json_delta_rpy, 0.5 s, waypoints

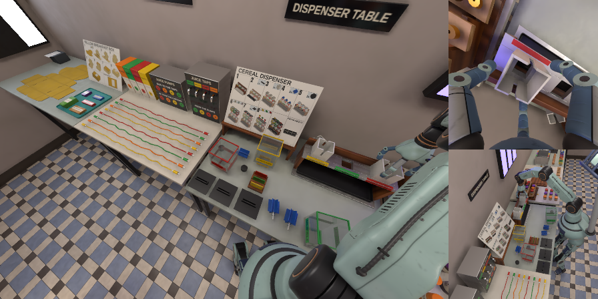R 298 -519 163, -11 -3 -99, 52 85 -8, 100, tips 0 -58 146, 50 29 147, -50 29 147. Base. Camera 45 204 721, 58 -4 -81, -7 -100 0

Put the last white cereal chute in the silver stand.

{"arm": {"position": {"x": 49.9, "y": 27.9, "z": 30.9}, "rotation": {"roll": 0.4, "pitch": -0.6, "yaw": 5.4}, "grip": 0.70, "thumb": {"thumb_x": 0.0, "thumb_y": 0.1, "thumb_z": 0.0}, "index": {"index_x": -0.1, "index_y": -0.3, "index_z": -0.1}, "middle": {"middle_x": 0.3, "middle_y": -0.3, "middle_z": 0.0}}, "base": {"forward": -0.2, "left": -0.1, "turn_left": 0.0}}
